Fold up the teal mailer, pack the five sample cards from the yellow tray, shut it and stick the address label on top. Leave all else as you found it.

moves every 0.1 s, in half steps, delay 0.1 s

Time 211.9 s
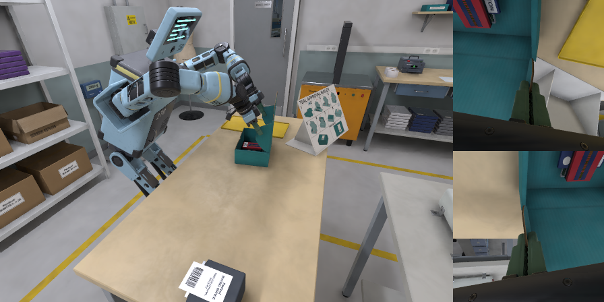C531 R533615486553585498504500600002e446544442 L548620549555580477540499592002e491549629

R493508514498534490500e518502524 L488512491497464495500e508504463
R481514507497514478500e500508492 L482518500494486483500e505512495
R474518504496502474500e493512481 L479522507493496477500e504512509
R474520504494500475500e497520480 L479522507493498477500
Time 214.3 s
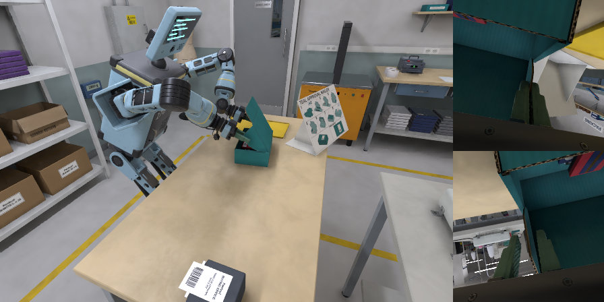C531 R521625490588544481521501598024e452556442 L538629549591535478524499597002e495556616

R426458517500504502506
R414438508491496514500
R424428493481486531508e434426464
R453428484473476543500e421428461
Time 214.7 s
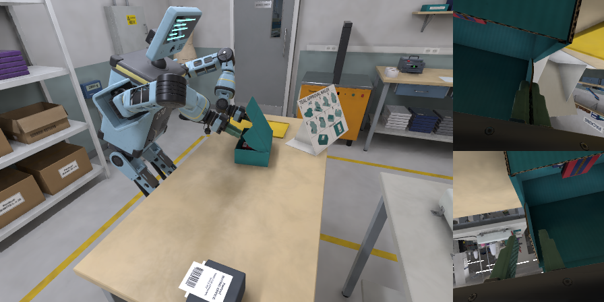C531 R508617493586547480521504598030e448550440 L538629549591535477524499597002e495556616

R479436482470468546500e421432469
R503440485471462544508
R523450494475460541500
R540456503478458536507
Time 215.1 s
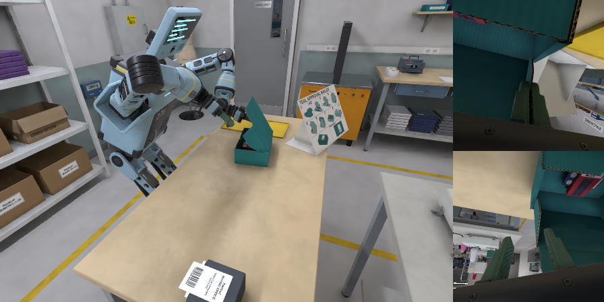C531 R502603489570569485494527596046e432536433 L538629549591535478524499597002e495556616

R547458505477456534500e515508505
R548458503477454532500e535534502
R548462503477454534508e550542511
R552464510475450535500e566540536
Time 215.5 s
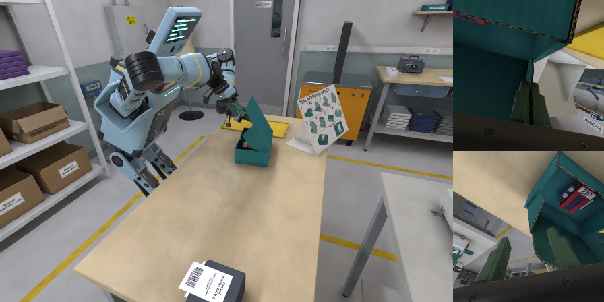C531 R511593490553584492456535583053e434537435 L538629549591535478524499597002e495556616

R558464521474446537506e570524562
R563474543479448534500
R567488573486452526505
R563502584491458521500
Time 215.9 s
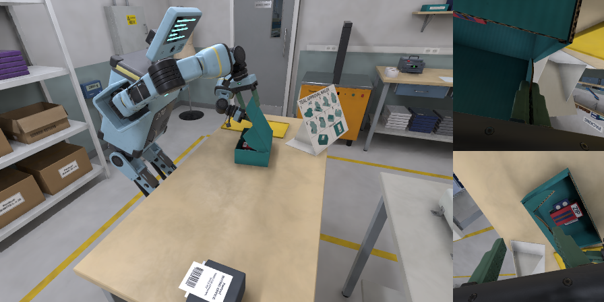C531 R523586495531595494420529553067e449542447 L538629549591535478524499597002e495556616

R555504577493464516500
R551504566495470514500
R525522545496480507500
R495546522
